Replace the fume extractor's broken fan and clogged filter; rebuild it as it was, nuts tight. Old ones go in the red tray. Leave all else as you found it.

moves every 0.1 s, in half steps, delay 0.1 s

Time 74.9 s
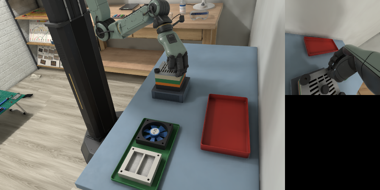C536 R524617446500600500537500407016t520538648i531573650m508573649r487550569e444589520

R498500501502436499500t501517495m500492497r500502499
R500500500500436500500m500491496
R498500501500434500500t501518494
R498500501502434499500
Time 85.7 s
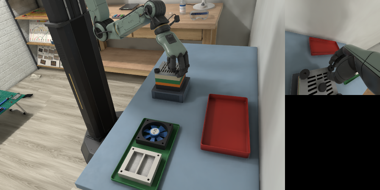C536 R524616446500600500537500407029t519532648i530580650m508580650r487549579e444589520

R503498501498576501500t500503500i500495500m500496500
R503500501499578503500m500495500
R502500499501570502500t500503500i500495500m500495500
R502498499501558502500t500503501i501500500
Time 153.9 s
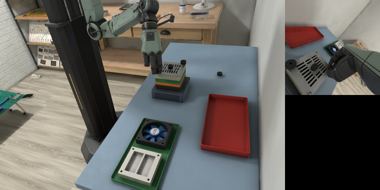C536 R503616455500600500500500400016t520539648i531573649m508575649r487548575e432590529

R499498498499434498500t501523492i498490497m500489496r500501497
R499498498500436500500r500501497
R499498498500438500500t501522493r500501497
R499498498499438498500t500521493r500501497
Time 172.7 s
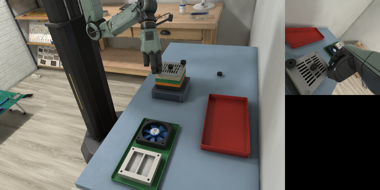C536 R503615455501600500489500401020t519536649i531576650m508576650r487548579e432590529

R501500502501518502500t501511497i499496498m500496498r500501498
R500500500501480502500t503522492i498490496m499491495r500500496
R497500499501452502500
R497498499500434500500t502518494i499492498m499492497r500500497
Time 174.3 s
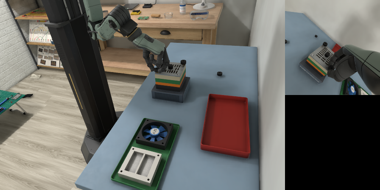C536 R502616455500600499598500480015t520539648i531573650m508574649r486552568e433590528

R501500497503432501500t499512496i499495498m500495497
R501498497501446502500t499513496
R500498500501468502500t499514496m500494498
Rt499517494i498492497m500492497
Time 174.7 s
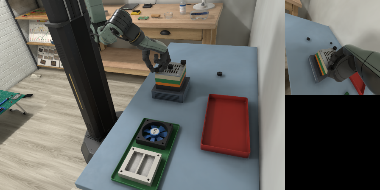C536 R502616454500600499596500527015t520539648i531574649m508574649r486552568e439589515

Rt500519494
Rt499513496i499495499m500494498
R500498500500504500500t499509497i499496499m500496498
R500500500500522500500t500503499i500498499m500498499
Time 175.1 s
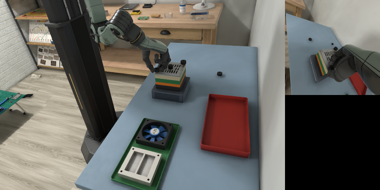C536 R502616454500600500596500528015t519539648i531574649m508574649r486552568e440589513

R501500502500544500500t500499500i500500499m500500499
R501500502500566500500m500501500
R501500502500578500500i500501500
R500500500500578500500t500500499i500501500m500501500
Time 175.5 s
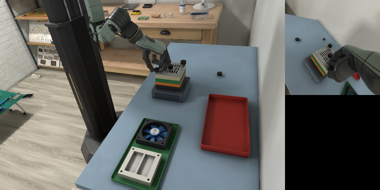C536 R502616454500600501599500490019t519537648i531574649m509575649r486552568e436590521

R500500500498574501500t501498500i500503500m500503500
R501500502497568499500t501497500i499504500m500503500
R501500502497564499500i500502500
R499500503498564501500m500501500r500499502
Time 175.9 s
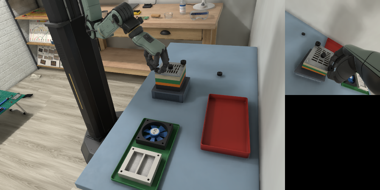C536 R503615454500600500580500440025t519534648i531578649m509578649r486552568e430590533

R499500503500562500500t500499500i500501500m500501500r500498506
R503500501500560500500i499501501r500499506
R502502499498562501500t500499501m500501501r501499506
R500502500498562501500i500501501r501499505
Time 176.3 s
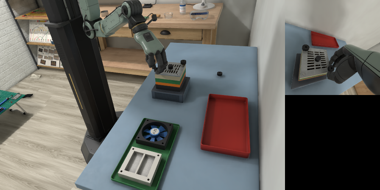C536 R503615455500600501543500410027t519533648i531579650m509579649r486550574e427590535

R501500502500566500500t500502500i500499500m500497500r501498505
R503500501501570502500t500506500i500495500m500495500
R503500501501568502500m500495500
R502500499501558502500t500504500i500495500m500496500
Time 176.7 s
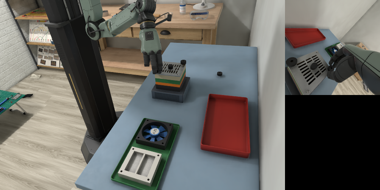C536 R503615455501600500493500400021t519536649i531577650m509576650r487548579e431590529

R500500500501530502500t501507498i500497499m499497499
R500502500501490502500t503517495i499493498m499493497r500500497
R498500501501458502500t504522493i498491497m499491496r500500496
R498500501501438502500t503519493i498492497
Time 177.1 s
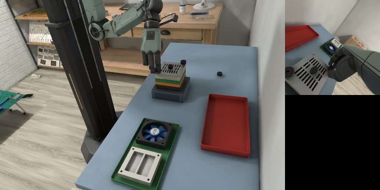C536 R503616455500600500483500401016t519539648i531574650m508573649r487548577e436590527

R499500498500430500500t502518494i499491497m500492497r500500497
R499500498502430499500t500517495r500500497
R500500500502434499500t500519494i499490497m500492497r500500497
R500500500499436498500t500518494r500501497
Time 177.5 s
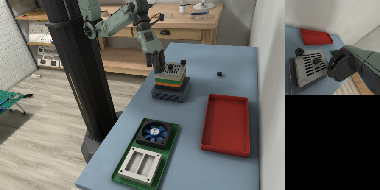C536 R502616455499600501533501406015t521539648i531574649m508573649r487548573e428590532

R500500500499438498500t500517495i498492498m500493498r500501497
R500500500499440498500t500516495r500501497
R500500500499440498500t499515496i498493498r499501497
R500500500500436500500t499512496i499494498m500495497
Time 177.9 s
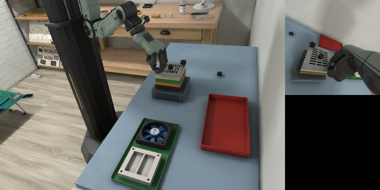C536 R502615455500600500572500431015t520539648i531574650m508573650r487550569e427590535

R499500498501434502500t499511497m500495498r499502499
R499500498503432501500t500510497i499495498
R499500498502426499500m500495498
R501500497502422499500t500511497
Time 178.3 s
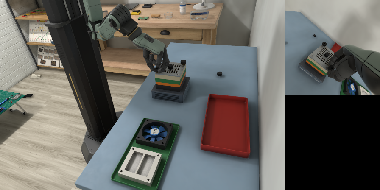C536 R502615455500600500597500476016t519539648i531574649m508574650r486552568e433590529

R501500497501428502500t500512497i499494499m500494498
R500500500501440502500t500514496i499493498m500494497
R500498500501462502500t500513496
R500496500t500512496i499494498
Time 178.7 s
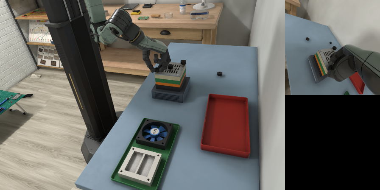C536 R502615454501600499597500525015t519539648i531574650m508573649r486552568e439589515

Rm500495498
R500496500
Rt501514496i499493498m500493498
R500498500t501516495m500492497
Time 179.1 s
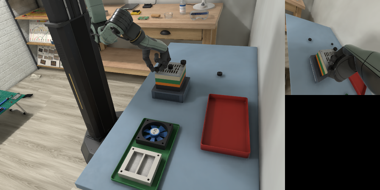C536 R502615454500600500596500528015t519539648i531574650m508574649r486552568e440589513

Ri498492498
Rt501515496m500493497
Rt501514496i498493498
R500494500t500513496
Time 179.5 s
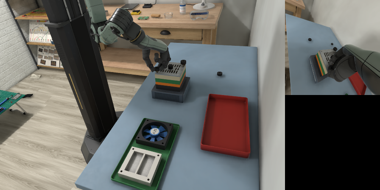C536 R502614454500600500596500528015t519539648i531574650m508574650r486552568e440589513

R500488500t500512497m500494498
R500478500i499494498
R499470498500502500500t500511497
R495476491500514500500t500511497i499495498m500495498
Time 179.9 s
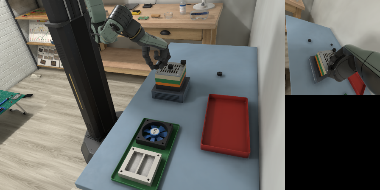C536 R502611454500600500596500528016t519539648i531574650m508574650r486552568e441588512

R491488484502526499500t500510497
R485496474502540499500t500509497
R480498465500554500500t500510497i499495499
R476506463498564501500t500511497
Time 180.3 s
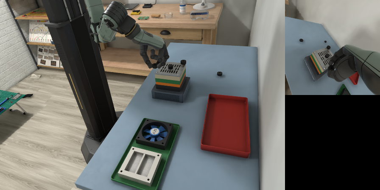C536 R500608450500600501600500504016t519539648i531574649m508574650r486552568e439589513

R475516461498568501500t501514496i499493498m500493497
R476532458498568501500
R476552458498568501500t501513497m499494498
R475572461498566501500i499494498
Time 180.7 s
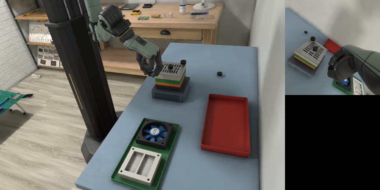C536 R495613441500600501589500454015t519539648i531574650m509573650r486552568e436590521

R477584465498562501500
R483590470497550499500t500511497
R488592479496536500500t500509497i499495499m500495498
R492588491497520502500t500507498i499496499m501496498
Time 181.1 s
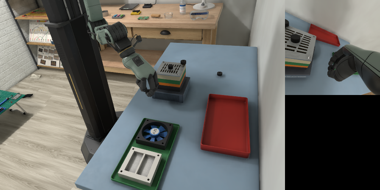C536 R490632433501600502562501422015t519539649i531574650m508574650r486552568e432590529

R498582497498508501500
R500566500
R498546501
R499526503
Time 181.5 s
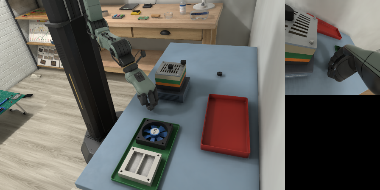C536 R490647432500600501557501418016t519539649i531574650m509574650r486552568e431590531

hold
R500502500497500499500
R500502500t500509498
hold
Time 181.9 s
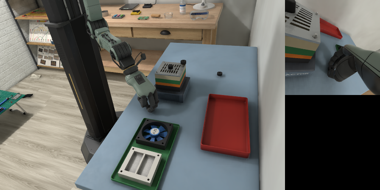C536 R490649432500600500557500418016t519538649i531574650m509574649r486552568e431590532

hold
Rt500506498i499497499m500497499
Rt500501500i500499500m500499500
Rt500499500i500501500m500501500
hold
Rt500499500i500501500m500501500
Rt500499500i500501500m500502500
Rt500496500i500504500m500504500
Rt500493500i500509500m500509500r500498504
Rt501491500i500509500m500508500r500499506
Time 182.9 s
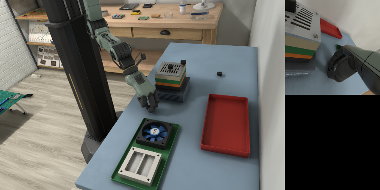C536 R490649432500600500557500418022t519535649i531577650m509577650r486552568e431590532

Rt501492500i500505500r500499506
Rt501496500r501499506
Rt500499500r501498505
R500496500t500501500r500499504
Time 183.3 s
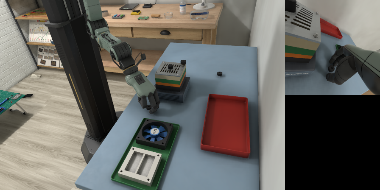C536 R490650432500600500557500418039t519526649i531585650m509585650r486550575e431590532

R500488500
R500474500
R500454500r500500501
R500436500
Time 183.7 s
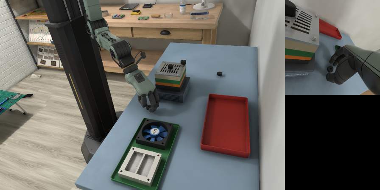C536 R490647432500600500557499418039t520527649i531585650m509585650r486549579e431590532

R500422500
R504412502501502502500
R512410509503506501500
R525412520503512501500
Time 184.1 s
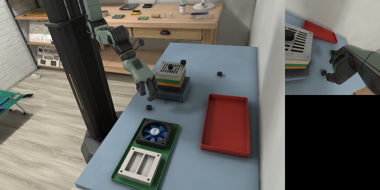C536 R490630433500600499557499418039t520527649i531585650m509585650r486549580e432590531

R546420536501520502500
R560430549500526500500
R566452555500530500500
R568472554502530499500
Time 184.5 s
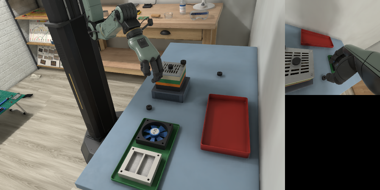C536 R498612440500600499544499410039t520527649i531585650m509585650r486549580e433590528

R568482554502530499500
R569490555503530501500
R572498558503532501500
R574500561500534500500
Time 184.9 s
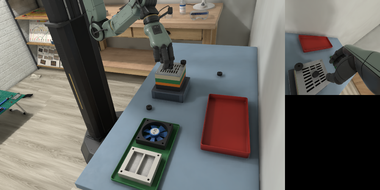C536 R513608452500600500522499402039t520527649i531585650m509585650r486549580e439590524

R577500562500534500500
R566500555503528501500
R548500539503522501500
R526500522502512499500
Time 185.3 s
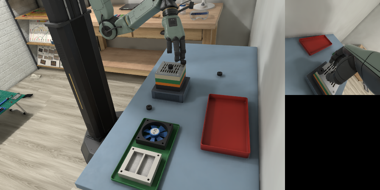C536 R529608465500600499497499400039t520527649i531585650m509585650r486549580e452588522

R511500507502504499500
hold
R500500500
hold
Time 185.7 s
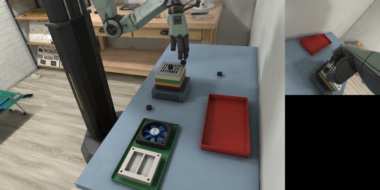C536 R532608468500600500491500400039t520527649i531585650m509585650r486549580e456587521

hold
hold
hold
hold
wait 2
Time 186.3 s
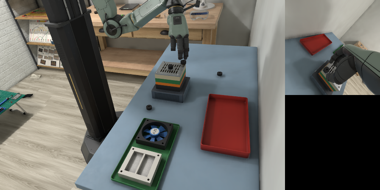C536 R532608468500600500491500400039t520527649i531585650m509585650r486549580e456587521

R505518497
R508536493
R504538495
R502530499
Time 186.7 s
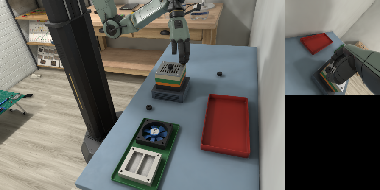C536 R534613467500600500491500400039t520527649i531585650m509585650r486549580e456587521

R501518502500500500500
R498510501t500502500i499498500m500499500
Rt500506500i499495500m500495500
R500502500t500509500i500492500m500492500
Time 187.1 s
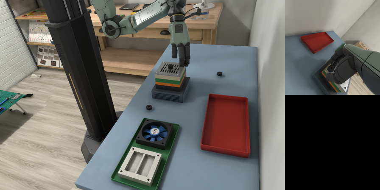C536 R533617467500600500491500400036t520528649i531584650m509584650r486549580e454588522

Ri500493500m500490500
Ri500495500m500495500
Rt500504500i500496500m500496500
Rt500504499i500498499m499498499
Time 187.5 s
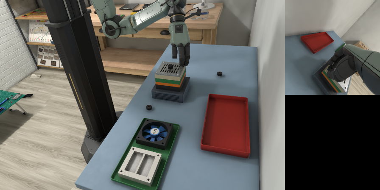C536 R534617467500600500491500400020t520536649i531575650m509575650r486549580e454588522

Rt501512496i499495498m499494497r500500496
R500500500500498500500t501517494i499492497m499492496
R500498500500480500500
R499498498500458500500t502517494i499491497m500491497r500500497
R499498498500442500500t501518494i498491497r500500497
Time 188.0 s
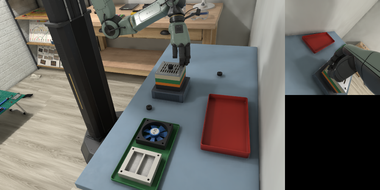C536 R534617467500600500498500400015t520539648i531574649m507573649r486549576e453588522

R497498499500430500500t501521493i498490497m500490496r500500497
R499498498499428498500t501524492i498489497m500489496r500501497
R499498498501432497500i498488496r500501497
R499498498501434497500t500522492i498489497m500490496r500501497
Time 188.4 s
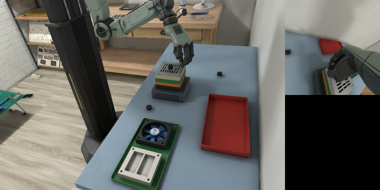C536 R533617467499600500545500411014t521539648i531573649m508572649r486549572e442590524

R500498500499434498500t500519493i498491497m500491496r500501497
R500498500500436500500t499517494i498492497m500492496
R500500500502438499500t499515495i499493498m500493497r500501498
R500498500502438499500t499514496m500494497r500501499
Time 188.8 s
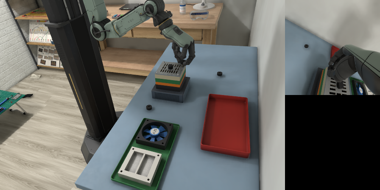C536 R533617467499600499583500444015t521539648i530574649m508573649r486551568e439590525

R500498500500434500500
R500500500500430500500
R499500498502428499500t500514496i499494498
R499500498503424501500t500513496
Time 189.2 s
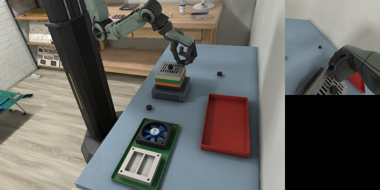C536 R533617467500600499600500491015t520539648i531573649m508573649r486551567e443589519

R500498500501420502500t500510497i499495499m500495498
R500498500500428500500t500504499i499498499m500498499
R500498500500442500500t500499500i499500500m500500499
R500498500501484502500i500501500m500501500
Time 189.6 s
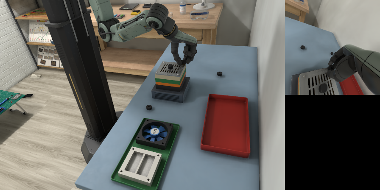C536 R533617467501600499589500546016t520538648i531573650m508573649r486552567e452586508

R500498500501530502500m500501500
R498500501500562500500t500499500i500501500m500501500
R498500501500578500500t500498500i500503500m500503500
R499500503500580500500t500496500i500504500m500504500
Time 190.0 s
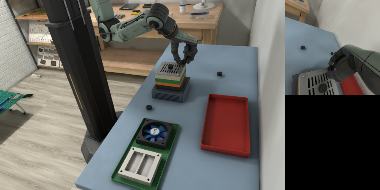C536 R533617467500600500594500535020t520536648i531575650m508575649r486552567e450587510

R501500502499576498500
R500500500497572499500t500498500r500499502
R500500500497568499500m500501500r500498506
R501500502497566499500r500497508
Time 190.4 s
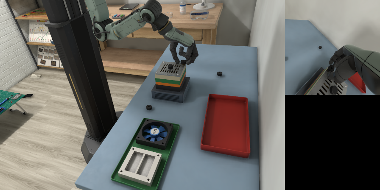C536 R533617467500600500597501478027t519533648i531579650m508579649r486551568e442589521

R501500502498564501500r500498508
R500500500500564500500t500502500i499497500m500498500r500499507
R500500500499566498500t500504500i499495500m500496500
R501500502498564501500t500504500i500495500
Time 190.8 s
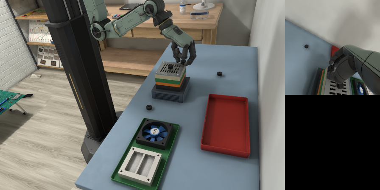C536 R533617467500600501575501434027t519533648i531579650m508579649r486548578e439590525

R501500502498554501500t500504500i500496500m500496500
R502500499498536501500t500501500i500499500m500499500
R500500500498500501500t501510497i499495498m500496498r500501498
R498500501501466502500t503522492i498489496m499491496r500500496
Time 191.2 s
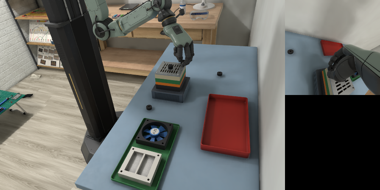C536 R534616467500600500543500410019t519537649i531574650m508575649r486548580e442590524

R497500499501444502500t503521493
R499498498500436500500t502521492i498488496m499491496r500500496
R499498498499436498500t502524491i498487495m500490495r500500497
R499498498501436497500t501525491i498486495m500490496r500500497
